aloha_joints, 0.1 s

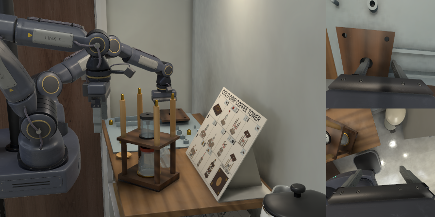R joints -2 -22 -10 119 -24 80 7, 241 -334 293, 0 0 -100, -20 -98 0, 110. L joints 27 60 -4 45 -15 66 -113, 583 497 37, 0 0 -100, -100 0 0, 64. Torso joints 506. Base. Camera 172 -1631 712, 18 94 -28, 98 -19 -1
[0.471, 1.049, -0.070, 0.787, -0.267, 1.151, -1.979, 0.58, -0.026, -0.385, -0.177, 2.085, -0.417, 1.400, 0.128, 1.00, 0.506, 0.000, 0.000, 0.000]

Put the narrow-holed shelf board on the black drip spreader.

[0.470, 1.049, -0.070, 0.787, -0.267, 1.151, -1.979, 0.34, -0.026, -0.385, -0.177, 2.085, -0.417, 1.400, 0.128, 1.00, 0.506, 0.000, 0.000, 0.000]
